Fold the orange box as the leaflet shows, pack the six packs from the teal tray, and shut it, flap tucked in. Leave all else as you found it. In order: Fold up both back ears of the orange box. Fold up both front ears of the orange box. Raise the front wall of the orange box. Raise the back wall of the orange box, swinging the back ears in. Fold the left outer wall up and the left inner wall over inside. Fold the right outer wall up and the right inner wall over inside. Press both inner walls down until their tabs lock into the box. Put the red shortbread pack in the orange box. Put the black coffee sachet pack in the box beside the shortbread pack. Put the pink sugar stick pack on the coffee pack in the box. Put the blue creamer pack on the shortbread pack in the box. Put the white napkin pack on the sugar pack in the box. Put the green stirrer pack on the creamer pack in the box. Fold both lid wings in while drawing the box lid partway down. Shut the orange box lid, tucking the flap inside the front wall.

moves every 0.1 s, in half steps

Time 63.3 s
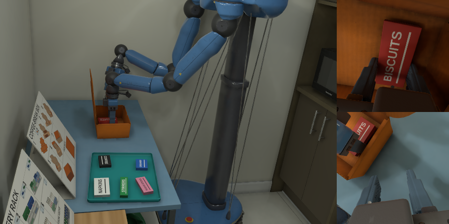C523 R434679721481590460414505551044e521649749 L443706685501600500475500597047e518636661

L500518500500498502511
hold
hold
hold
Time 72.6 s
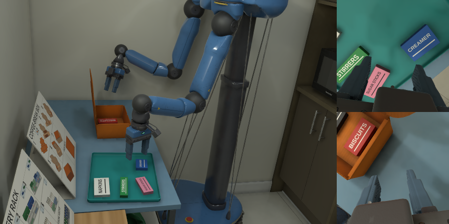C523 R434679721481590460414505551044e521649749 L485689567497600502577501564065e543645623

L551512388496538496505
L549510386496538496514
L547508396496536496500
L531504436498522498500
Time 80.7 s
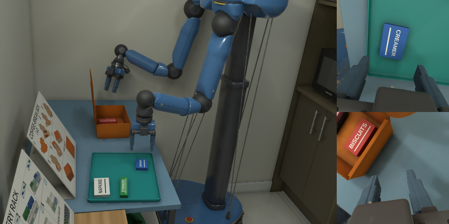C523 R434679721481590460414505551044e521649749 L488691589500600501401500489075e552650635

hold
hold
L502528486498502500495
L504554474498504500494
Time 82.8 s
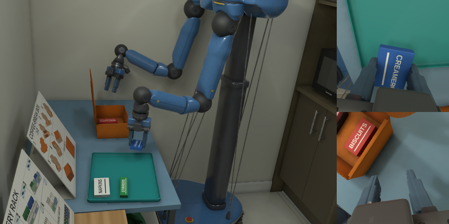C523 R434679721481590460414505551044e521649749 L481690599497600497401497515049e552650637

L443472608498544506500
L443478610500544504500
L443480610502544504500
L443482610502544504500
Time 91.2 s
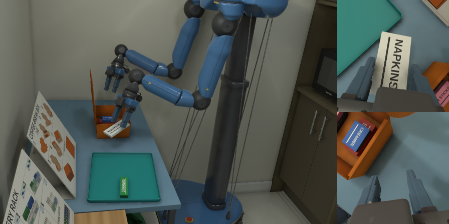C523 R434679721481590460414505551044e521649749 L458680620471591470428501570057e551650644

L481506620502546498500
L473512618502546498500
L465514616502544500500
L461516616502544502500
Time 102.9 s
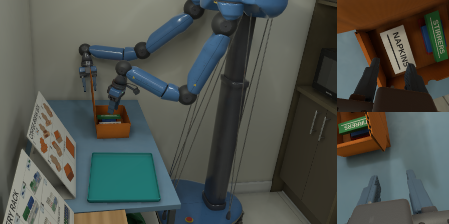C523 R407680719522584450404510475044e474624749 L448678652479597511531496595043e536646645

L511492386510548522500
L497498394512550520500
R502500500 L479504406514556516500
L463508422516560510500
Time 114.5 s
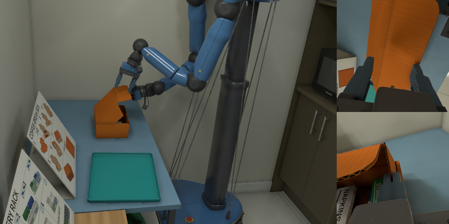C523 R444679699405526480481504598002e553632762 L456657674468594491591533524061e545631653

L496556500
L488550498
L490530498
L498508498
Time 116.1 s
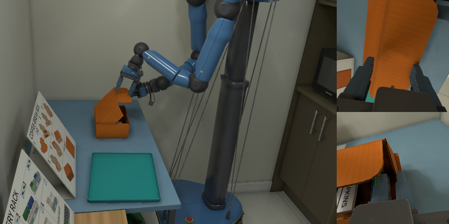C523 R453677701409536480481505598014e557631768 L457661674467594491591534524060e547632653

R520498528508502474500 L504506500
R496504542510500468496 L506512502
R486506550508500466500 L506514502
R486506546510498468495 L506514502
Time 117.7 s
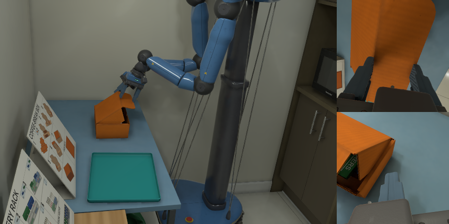C523 R443679714437564456429475565000e558632753 L462670675467594491591534524060e553633651

R458504492524460498500
R434506483536454492500
R418506477542450488500
R416506469542452484500
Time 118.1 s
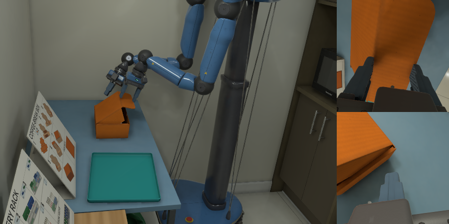C523 R427680710459580455409467524000e534634749 L462670675467594491591534524061e553633651

R426504455538456484500
R442508440532462486500
R463512424526472490500
R481516410520480494500
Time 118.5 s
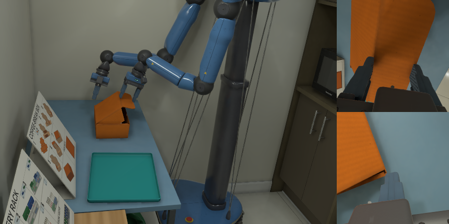C523 R416683695478592467404474492000e507627740 L462670676467594491591534524061e553633651

R489518404516482496500
R491522406514484496500
R503538426510488496500
R516552454506492498500
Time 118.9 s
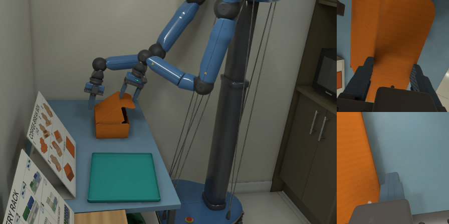C523 R416691677485595474404479479000e495619728 L462670675467594491591534524061e553633651

R524540482504496500500
R526516500500498500500
R518504506
R508500504
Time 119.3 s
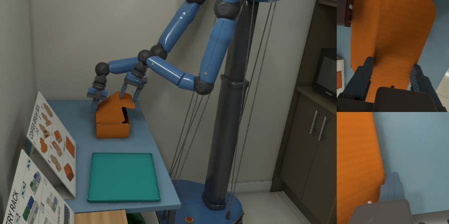C523 R419694676485595474405479478000e497620727 L462670675467594491591534524061e553633651

hold
hold
L490512498498500504503
L482526496498500508500
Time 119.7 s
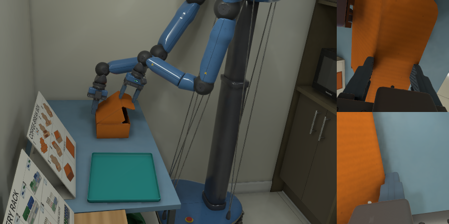C523 R420694676485595474405479478000e497620728 L461671675466594491591535524061e553633651

L478530494498500510500
L472532492498500510500
L466536490
L468532490
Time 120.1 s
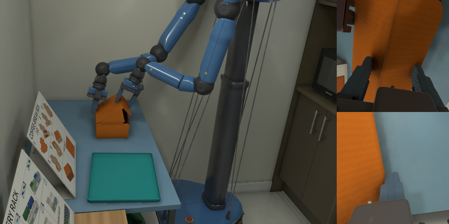C523 R419694676485595474405479478000e497620727 L457677674461592490589540523065e553633650

L474528492498500504500
L484528494498500506494
L500530498496500510500
L512530502496500512500
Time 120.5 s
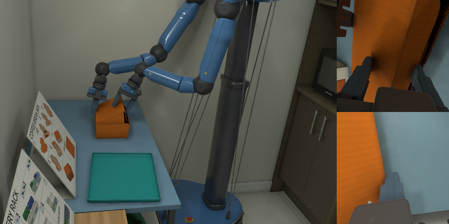C523 R419694676485595474405479478000e497620728 L454684673456589488586545522065e553633650

L510520502
hold
L500502500
hold
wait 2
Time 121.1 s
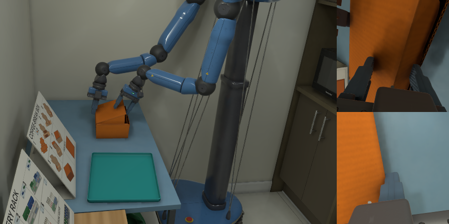C523 R419694676485595474405479478000e497620728 L455686674455588488586547521060e555633650

L510500502504498490514
L518500504506498478530
L520500506508500472500
L522502506508500474534
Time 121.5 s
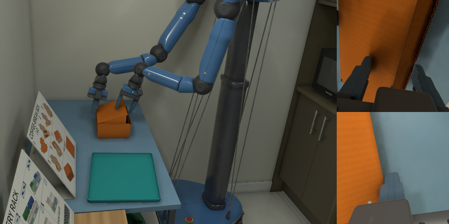C523 R420695676485596474405479478000e497621728 L459686675469595492592532524074e552633651

L518510506506500482500
L514520504502500488513
L510524502
L508528502502500496500
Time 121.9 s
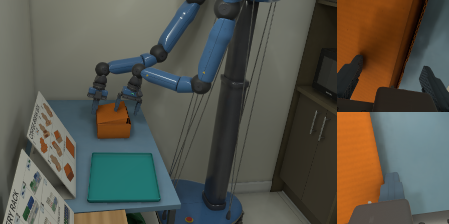C523 R420694676485596474405479478000e497621728 L461690675476597493594525524094e550633651

L506530502
L504528500
L504516500
R500492500 L504498500
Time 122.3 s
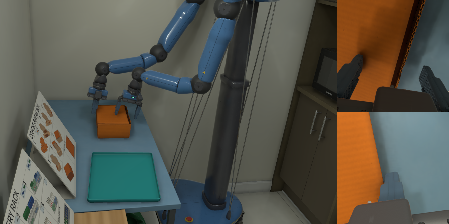C523 R420694676485596474405479478000e497621728 L461694675476597494594525524094e551633651

R494456504 L504456498
R488422510500504500517 L506418492500498500500
R498428526498522498500 L516424480502486502500
R512450546496540494535 L524446468506474506500
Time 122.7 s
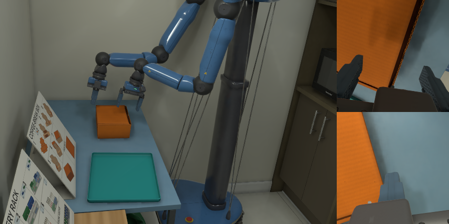C523 R419681680483595475403480489006e499622730 L464680672476597494592525531094e553633650

R520464558496550492500 L530462458508468508500
R525466564496552494539 L536470452508466508500
R529470568496552494500 L538474452508464508500
R531472568496552494526 L536476452510464508500
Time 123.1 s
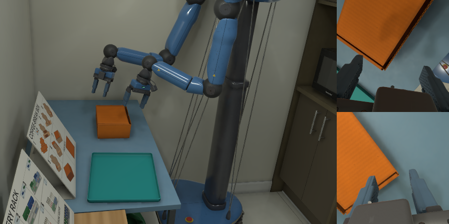C523 R424673695479595479405485528058e509628737 L472673662471595493578528556094e563634646

R541474568496548496500 L536476450510464508500
R555476568496544498515 L538474450508464508500
R569482565498542502500 L538474452508466506500
R578486563500538504513 L536476456508468506500
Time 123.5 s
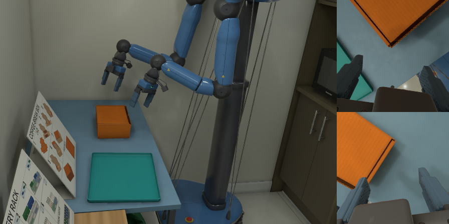C523 R435668707473595484418486555081e523633744 L479668652468594493561527575094e574634644

R584488563500536504500 L522486472504480504500
R578490559500534504500
R546496536502520504500
R514500512
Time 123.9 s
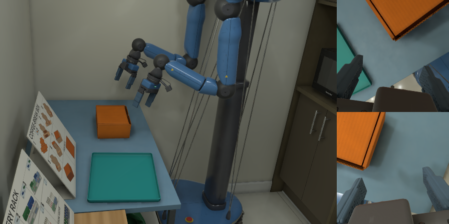C523 R450666719467594491433483572094e541634751 L482666648467594491553526580094e577633644

L498500500
R498502500500500498500
R500500500
hold
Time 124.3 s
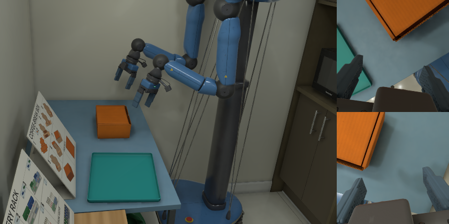C523 R450666719467594491433483572094e541634751 L482666648467594491554526580094e577633644

hold
R502500500
R502500500 L502500500
hold
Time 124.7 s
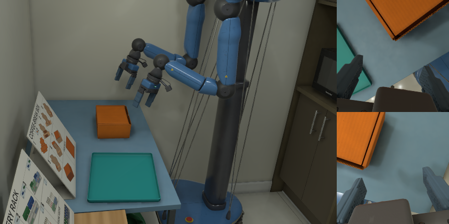C523 R451666719467594491433483572094e542634751 L482666648467594491554526580094e577633644

hold
hold
hold
hold
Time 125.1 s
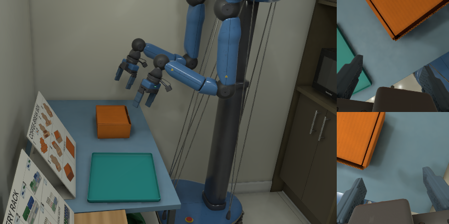C523 R451666719467594491433483572094e542634751 L482666648467594491554526580094e578633644

hold
hold
hold
hold
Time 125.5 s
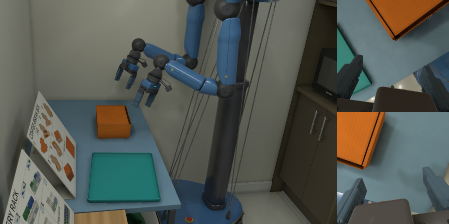C523 R451666719467594491433483572094e542634751 L482666648467594491554526580094e578633644

done
